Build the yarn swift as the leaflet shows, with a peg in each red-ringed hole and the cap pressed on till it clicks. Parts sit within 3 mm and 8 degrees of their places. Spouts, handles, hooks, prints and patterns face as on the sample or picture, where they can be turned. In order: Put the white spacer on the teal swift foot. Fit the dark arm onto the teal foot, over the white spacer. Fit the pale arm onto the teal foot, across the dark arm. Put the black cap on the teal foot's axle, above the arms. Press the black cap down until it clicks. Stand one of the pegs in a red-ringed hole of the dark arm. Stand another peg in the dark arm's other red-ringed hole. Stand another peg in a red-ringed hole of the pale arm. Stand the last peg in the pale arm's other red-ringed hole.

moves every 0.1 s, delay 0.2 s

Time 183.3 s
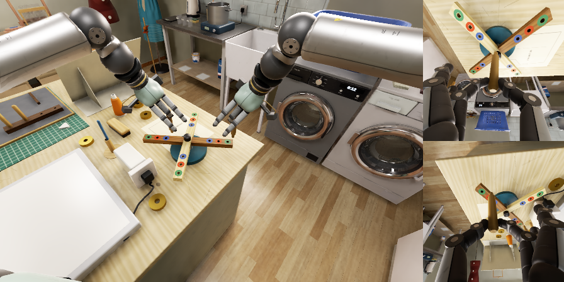C547 R523600373470591527433500426011t500484644i523578645m500513646r477578645e597528299 L463601379532591525438500578011t500516644i523422645m500487646r477423646e390540306 E508546

R491522522 L471522518499487501500
R490523523 L468523519500486500500
R489522523501500500500 L466523518501485500500
R490520520 L469520516501486500500
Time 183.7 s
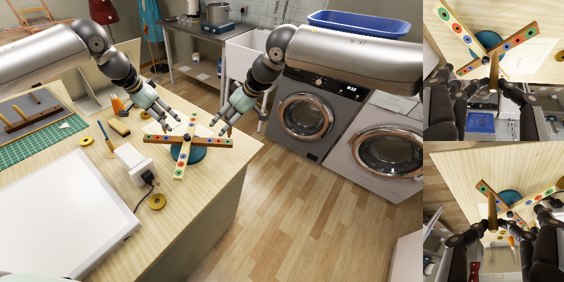C547 R520608381470592527433499426011t500484644i523578645m500513646r477578645e589533304 L453608385527592529427500568011t500516644i523422645m500487646r477423646e388543305 E508546

R492516516 L475517514501488500500
R496514513 L481513510501490500500
R498510510 L487509507501493500500
R499505505 L493505504501496500500
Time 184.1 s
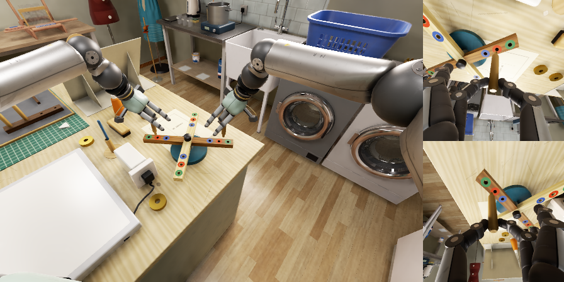C547 R516617390470592527433500426011t500484644i523578645m500513646r477578645e578539308 L440618393521592534414500552011t500516644i523422645m500487646r477423646e387548304 E508546

R500501500
hold
L501498498
R501499498
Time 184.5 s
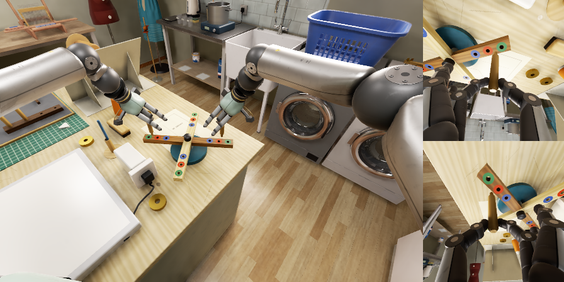C547 R514621394470591527433500426011t500484644i523578645m500513646r477578645e574541309 L435622396519591536411500545011t500516644i523422645m500487646r477423646e386550303 E508546

hold
hold
hold
hold
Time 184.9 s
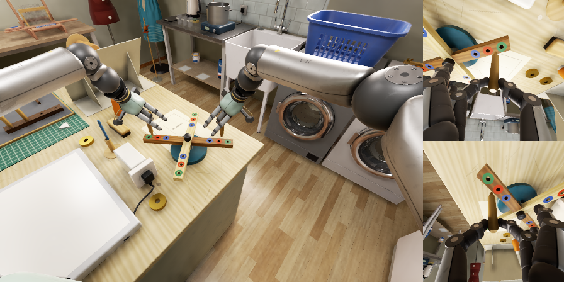C547 R514621394470591527433500426011t500484644i523578645m500513646r477578645e573541309 L435621396519591536411500545011t500516644i523422645m500487646r477423646e386550303 E508546

L502498499
hold
hold
L501499498
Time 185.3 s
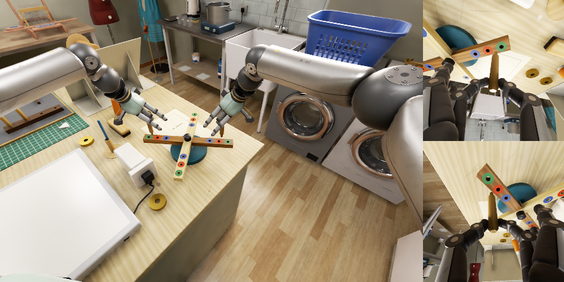C547 R514621394470591527433500426011t500484644i523578645m500513646r477578645e574541309 L435621396519591536411500545011t500516644i523422645m500487646r477423646e386550304 E508546

hold
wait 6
R498499494 L507499497
R494500489500500501500 L512499495499500499500
R494502489 L513500495
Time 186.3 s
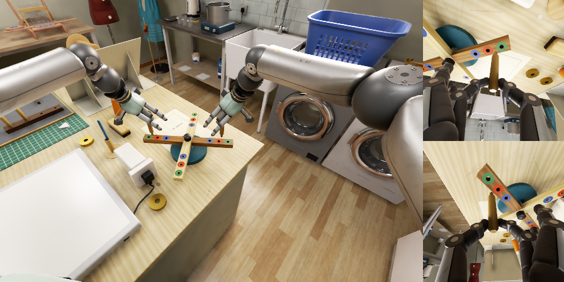C547 R514621394470591527433500426011t500484644i523578645m500513646r477578645e574541309 L435622396519591536411500545011t500516644i523422645m500487646r477423646e386550304 E508546

R496504492499500501500 L511502495500500499500e505498504
R498505495 L507503496e502499502
R500505497 L503503498
hold
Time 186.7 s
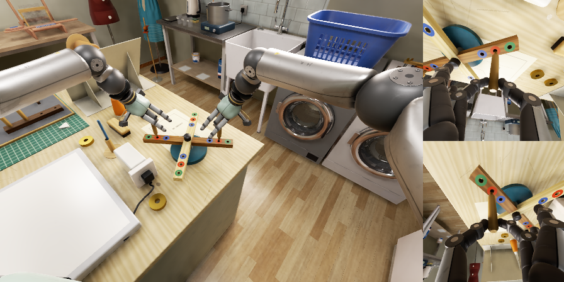C547 R511622390469591527433499426011t500484644i523578645m500513646r477578645e575542309 L440622395520591536411502545011t500516644i523422645m500487646r477423646e387549305 E508546

hold
hold
hold
hold
hold
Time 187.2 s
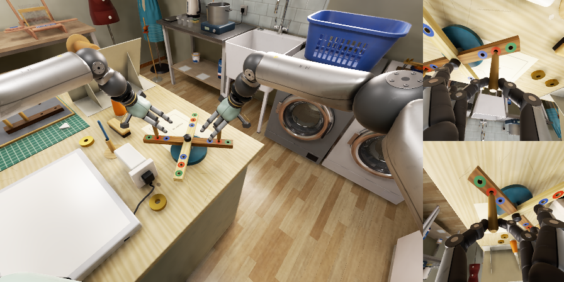C547 R511624390469591526433499426011t500484644i523578645m500513646r477578645e575543309 L441624395520591536411502545011t500516644i523422645m500487646r477423646e388550304 E508546

R501502498 L501502498
R501504498 L501504498
R501505499 L501505498
R501504499 L501504499
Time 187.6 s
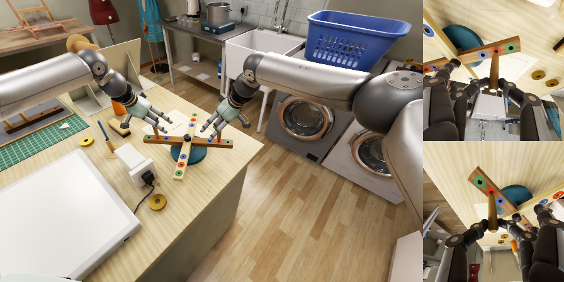C547 R511624390469591526433499426011t500484644i523578645m500513646r477578645e575543309 L441624395520591536411502545011t500516644i523422645m500487646r477423646e387550305 E508546

R501503498
L501501498
R501501498
hold
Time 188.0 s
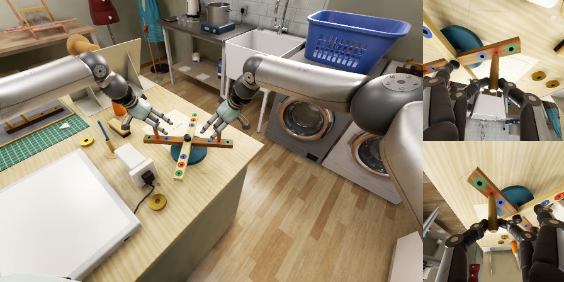C547 R511626391469591526433499426011t500484644i523578645m500513646r477578645e575545310 L441626395520591536411502545011t500515644i523422645m500487646r477423646e387551305 E508546

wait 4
R501501498
R501503498 L501503499
R501506498 L501505499
R501507498 L501507499
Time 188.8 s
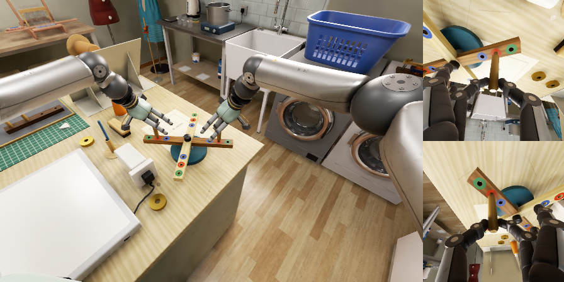C547 R511626391469591526433499426011t500484644i523578645m500513646r477578645e575545310 L440626395520591536411502545011t500515644i523422645m500487646r477423646e387551305 E508546

R501508498 L501507499
R501508499 L501508498
R501508499 L501509498
R501508498 L501509498
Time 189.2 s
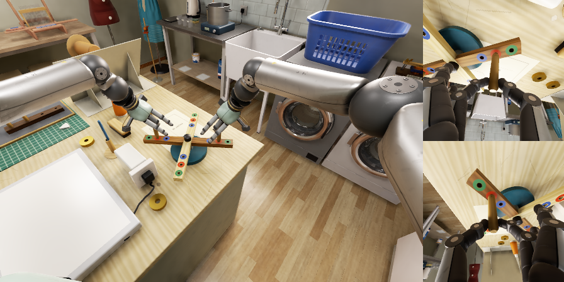C547 R511628391469591527433499426011t500484644i523578645m500513646r477578645e575546310 L440628395520591536411502545011t500515644i523422645m500487646r477423646e388552305 E508546

R501508498 L501508498
L501506498
hold
hold
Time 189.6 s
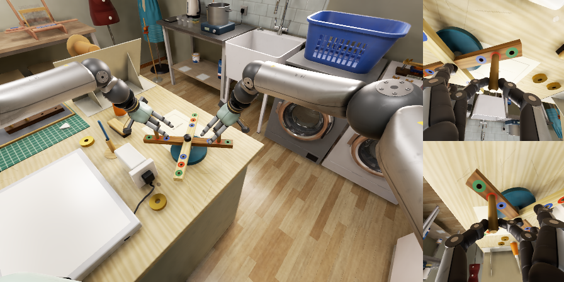C547 R511630391468591527433499426011t500484644i523578645m500513646r477578645e574547310 L440630395520591536411502545011t500515644i523422645m500487646r477423646e387553306 E508546

R501504499 L501503499
R501502498 L501501499
R501500498 L501499499
R501499498 L502498498
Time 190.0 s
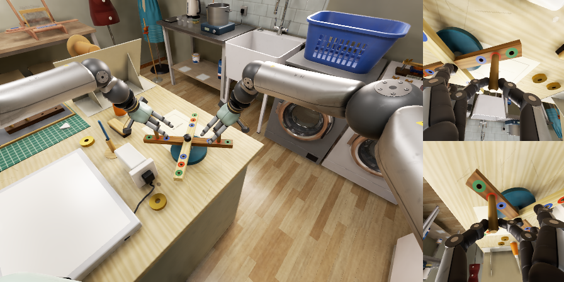C547 R511630391469591527433499426011t500484644i523578645m500513646r477578645e574547311 L440630395520591536411502545011t500515644i523422645m500487646r477423646e388553306 E508546

hold
hold
hold
Rt500515493m500476488 Lt500485494m500526487
Rt500501500m500499500 L501499499t500499500m500501500
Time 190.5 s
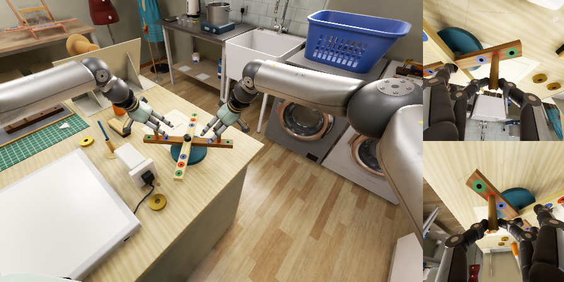C547 R511630390469591526433499426011t500484644i523578645m500513646r477578645e575547310 L440630395520591536411502545011t500516644i523422645m500487646r477423646e387553305 E508546

Rt500499500m500500501 Lt500501500m500499500
Rm500500499
Rt500500499m500499499 Lt500500499
Rt500499500m500500499 Lt500501499m500500499
Rt500495500i500502499m500504500r500502499 Lt500505499i500498499m500496499r500498499
Rt500489501i500512494m500510500r500513493 Lt500510500i500488493m500490499r500487493
Ri500514492m500510500r500518489 Lt500510501i500486492m500490500r500481489
Rt500494501i500514492m500506500r500518488 Lt500506501i500486492m500494501r500482488
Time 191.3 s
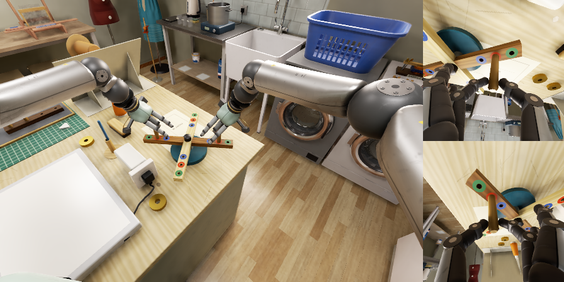C547 R511630390469591526433499426018t500481644i523578645m500517647r477578645e575547309 L440630395520591536411502545018t500519644i523422645m500483646r477422645e388553305 E508546

Rt500499500i500513491r500512491 Lt500502501i500489493r500489492
Ri500511492r500508494 Li500491493r500492494
R502493498i500507494r500505496 L501492498t500499500i500492494m500501500
R502481498 L501481498i500494495r500497497
